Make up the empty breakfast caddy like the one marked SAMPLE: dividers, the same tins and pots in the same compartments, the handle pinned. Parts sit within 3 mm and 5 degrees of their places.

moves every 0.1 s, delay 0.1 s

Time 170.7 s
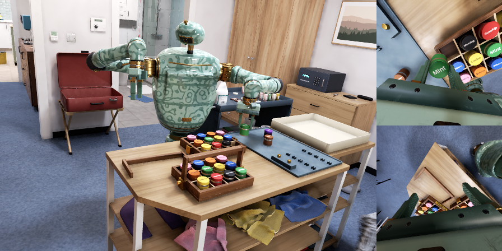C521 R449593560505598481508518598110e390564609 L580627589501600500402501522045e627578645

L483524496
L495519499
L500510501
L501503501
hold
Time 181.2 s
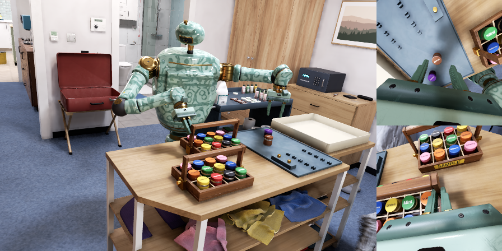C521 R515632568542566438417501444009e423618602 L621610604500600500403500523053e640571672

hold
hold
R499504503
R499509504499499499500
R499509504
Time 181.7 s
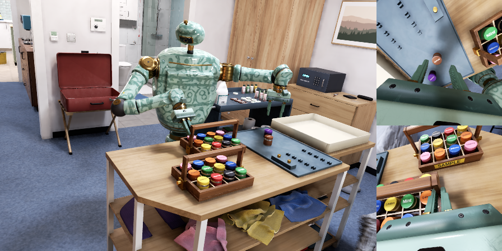C521 R515634569543565438417502444009e422618603 L621610604500600500403500523053e640571672

R499505502499500500515
hold
hold
R499500500
R499499501
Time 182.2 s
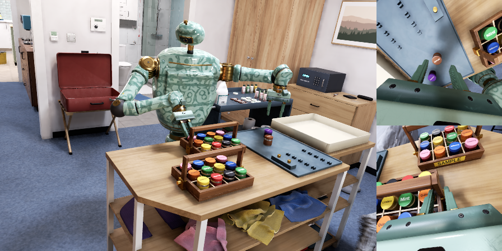C521 R515637570544564437417501444024e420620604 L621610604500600500403501523053e640571672

R495495508503500502500
R491488514506500504500
R489479517508500505500
R489471517509500506500
R493466511
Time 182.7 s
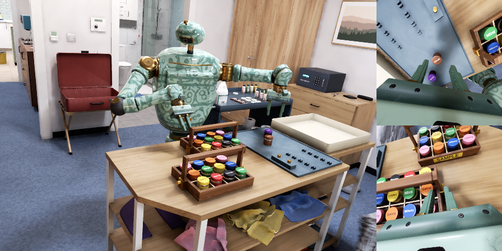C521 R511630576540572443417501444024e421617602 L621610604501600500403501523053e640571672

R498465504e510479483
R500472501
R501481500
R500490500
hold
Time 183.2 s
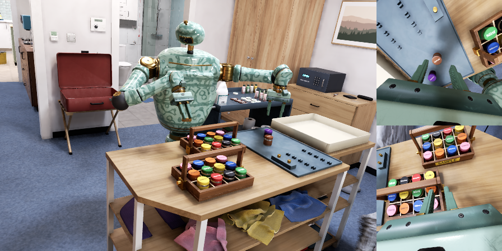C521 R510616577538575445417501444024e424607594 L621610604501600500403501523053e640571672

hold
hold
hold
B500500505
B500500518
B500500534
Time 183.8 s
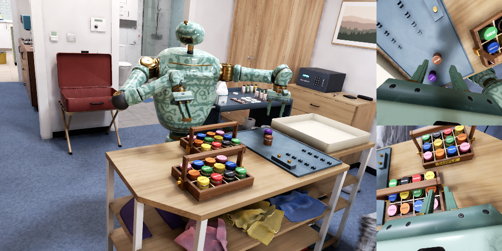C521 R510616577538575446417501444024e425606594 L622610605501600500402501522053e640571672

R501499501 B500500548
B500500559
B500500567
B500500569
B500500569
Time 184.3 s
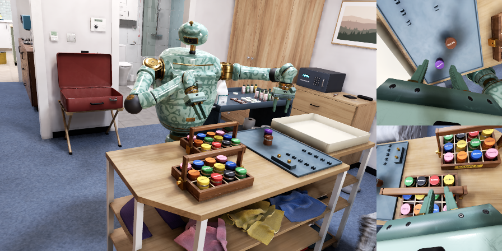C521 R532616581548575454429501429024e445606581 L636610629501600500400501504053e642571699

B500500564
B500500555
B500500543
B500500529
B500500513
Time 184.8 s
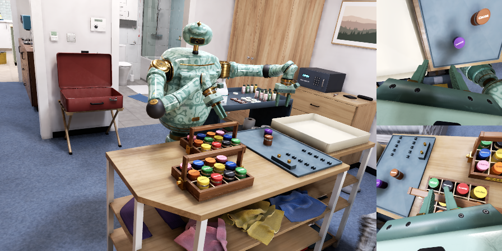C521 R556616591556575465447501415024e472606572 L648610660500600500402500482053e637571730

hold
hold
R510502502 B500500500
R523505504
R536508506
